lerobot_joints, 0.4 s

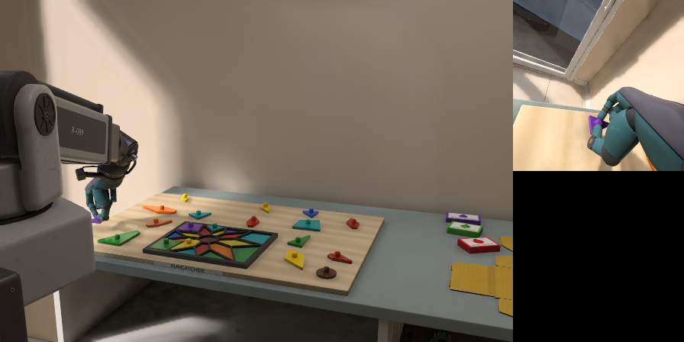R joints -25 74 50 32 -50 -59, 541 321 37, 0 0 -100, 38 92 0, 0, tips 18 35 104, 20 58 104, 7 33 75, -8 29 69, -17 30 61. Torso joints 686. Base. Camera -396 -684 489, 83 49 -24, 51 -86 0
{"j1.pos": -24.6, "j2.pos": 73.8, "j3.pos": 50.1, "j4.pos": 32.5, "j5.pos": -49.7, "j6.pos": -58.9, "grip.pos": 0, "thumb_x.pos": 17.7, "thumb_y.pos": 35.1, "thumb_z.pos": 103.6, "index_x.pos": 19.6, "index_y.pos": 58.3, "index_z.pos": 103.6, "middle_x.pos": 6.9, "middle_y.pos": 32.9, "middle_z.pos": 75.2, "ring_x.pos": -8.0, "ring_y.pos": 29.2, "ring_z.pos": 69.2, "little_x.pos": -16.7, "little_y.pos": 30.4, "little_z.pos": 61.1, "t1.pos": 685.5, "forward.pos": 0.0, "left.pos": 0.0, "turn_left.pos": 0.0}

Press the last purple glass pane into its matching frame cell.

{"j1.pos": -19.1, "j2.pos": 75.7, "j3.pos": 26.8, "j4.pos": 27.0, "j5.pos": -46.8, "j6.pos": -47.0, "grip.pos": 1, "thumb_x.pos": 17.6, "thumb_y.pos": 35.8, "thumb_z.pos": 102.4, "index_x.pos": 19.2, "index_y.pos": 55.7, "index_z.pos": 101.9, "middle_x.pos": 6.8, "middle_y.pos": 32.7, "middle_z.pos": 75.8, "ring_x.pos": -8.3, "ring_y.pos": 29.1, "ring_z.pos": 68.1, "little_x.pos": -16.4, "little_y.pos": 30.6, "little_z.pos": 62.5, "t1.pos": 685.5, "forward.pos": 0.0, "left.pos": 0.0, "turn_left.pos": 0.0}
